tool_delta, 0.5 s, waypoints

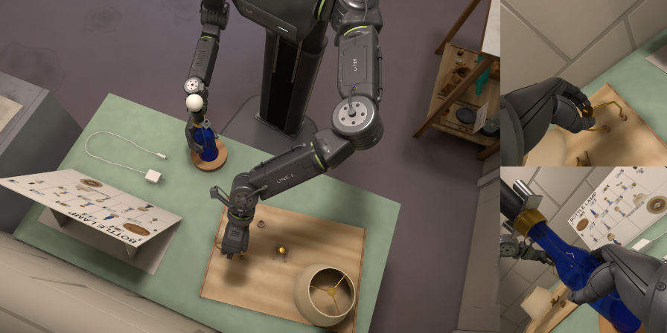R -112 994 501, 67 4 -74, -74 -1 -67, 45, tips 13 8 105, 18 66 105, 4 66 106, -10 68 102, -22 76 91. L -31 966 179, 0 100 0, 24 0 97, 17, tips 13 -22 104, 19 -52 105, 5 -51 105, -8 -35 47, -18 -34 43. Base. Camera 1126, 2 92 39, 100 -2 0

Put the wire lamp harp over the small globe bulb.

R499498501500498498485t498529496i499483497m500489498r500492499l501497501 L503535417499500505485t502483495i499507498m500510496r499499500l500499500
